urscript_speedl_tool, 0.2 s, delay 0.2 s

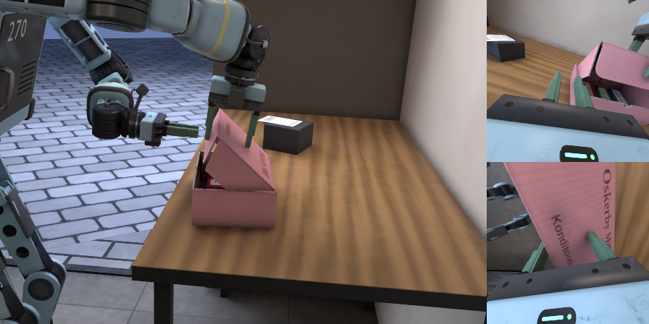R -16 329 1137, -15 99 0, 99 15 -1, 75. L -103 367 1308, 100 8 2, 2 -4 -100, 25. Base. Camera 480, 2 32 95, 100 -5 0

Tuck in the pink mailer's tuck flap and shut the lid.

speedl(in_tool([-0.004, -0.012, 0.069, -0.61, -0.01, -0.10]), a=5) # right
rq_move(82) # right
speedl(in_tool([0.033, -0.207, 0.085, -0.28, 0.20, 1.00]), a=5) # left
rq_move(190) # left
set_base([0.000, 0.000, 0.00])
